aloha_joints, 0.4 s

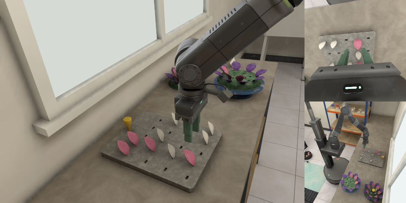R joints -18 34 98 -1 48 20, 494 69 132, 0 -1 -100, 3 100 -1, 41. Torso joints 469. Base. Camera 302 566 547, 46 -73 -50, -87 -49 -8
[-0.311, 0.591, 1.714, -0.014, 0.835, 0.355, 0.37, 0.469, 0.000, 0.000, 0.000]

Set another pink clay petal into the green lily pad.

[-0.332, 0.670, 1.729, -0.004, 0.742, 0.369, 0.37, 0.469, 0.000, 0.000, 0.000]
